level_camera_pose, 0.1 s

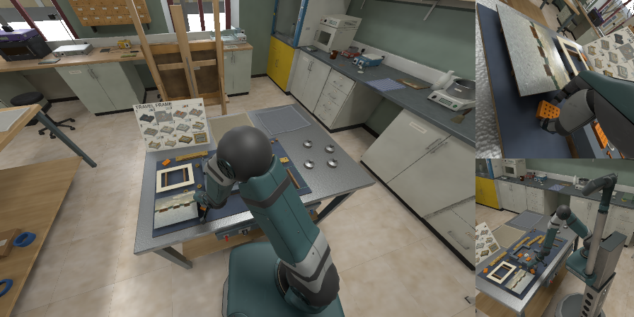R -168 751 341, 4 100 6, -79 0 61, 16, tips 15 24 124, 15 66 126, 7 44 68. Base. Head 1 49. Camera 779, 0 76 65, 100 0 0
R458688335504600506421500561016t500500500i500500500m500500500 B500500500 E500500

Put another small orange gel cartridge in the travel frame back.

R458686335504600506421500561002t500509498i501491498m500500497
